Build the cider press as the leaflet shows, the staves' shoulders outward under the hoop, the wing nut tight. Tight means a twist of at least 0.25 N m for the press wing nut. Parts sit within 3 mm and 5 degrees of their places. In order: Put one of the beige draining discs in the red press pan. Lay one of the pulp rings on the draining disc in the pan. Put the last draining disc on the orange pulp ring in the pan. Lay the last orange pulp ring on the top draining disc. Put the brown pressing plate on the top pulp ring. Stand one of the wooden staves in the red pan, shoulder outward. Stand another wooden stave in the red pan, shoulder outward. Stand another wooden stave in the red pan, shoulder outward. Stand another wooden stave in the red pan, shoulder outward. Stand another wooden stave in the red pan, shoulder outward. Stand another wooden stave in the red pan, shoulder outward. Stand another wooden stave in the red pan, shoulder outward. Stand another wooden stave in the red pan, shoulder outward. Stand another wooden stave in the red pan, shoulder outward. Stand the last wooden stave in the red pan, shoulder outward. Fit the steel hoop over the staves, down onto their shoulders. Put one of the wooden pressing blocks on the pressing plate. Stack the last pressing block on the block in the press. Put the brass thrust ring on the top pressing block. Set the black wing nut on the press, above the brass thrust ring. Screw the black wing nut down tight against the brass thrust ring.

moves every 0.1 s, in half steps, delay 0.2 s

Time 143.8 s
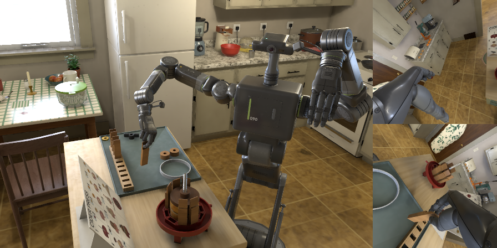C528 R463698574470595490557509418002t515536624i524553626m506555625r490542556l478542551e480638669 L597603467500600500541500591096t515512623i521394624m504394625r487393622l472396602e651615512

R602478429501484504500e459612421
R602480429501484504500
R602480431502484506500
R602480431502484506500
R604478430502484506500
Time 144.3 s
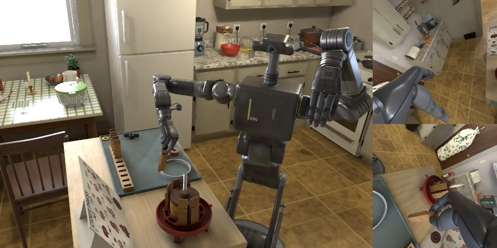C528 R489693555468594487568513428002t515536624i524553626m506555625r490542556l478542551e471664649 L597603467500600500541500591096t515512623i521394624m504394625r487393622l472396602e651615512

R604478430502484506500
R605478432500482508500
R605480432500482506500
R603480433500484506500
R602482429500484506500
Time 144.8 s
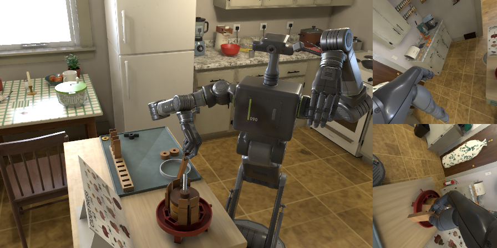C528 R513689537464592483576518438002t515536624i524553626m506555625r490542556l478542551e474677613 L597603467500600500541500591096t515512623i521394624m504394625r487393622l472396602e651615512

R598484426500482506500
R585496417500480506500
R565510405500480508500
R533528398499480509500
R502542397498480507500
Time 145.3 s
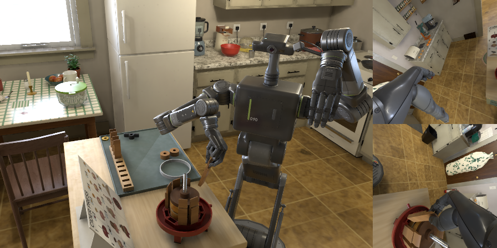C528 R534687517462590479584524450002t515536624i524553626m506555625r490542556l478542551e486676584 L597603467500600500541500591096t515512623i521394624m504394625r487393622l472396602e651615512

R481546410497482505500
R471542427497486505500
R475530453497490503500
R485514479498496501500
hold
